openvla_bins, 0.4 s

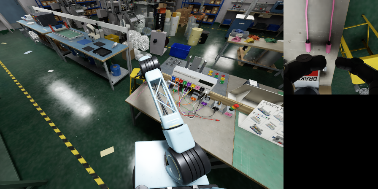R 34 -197 1249, 8 48 87, -85 -42 31, 15, tips 0 -20 158, 30 125 156, 0 18 160, -30 124 157. Base. Camera 902, 0 -65 -76

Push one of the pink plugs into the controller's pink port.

129 131 136 128 128 128 24 128 128 128 128 128 128 128 128 128 128 128 128 128 128 128
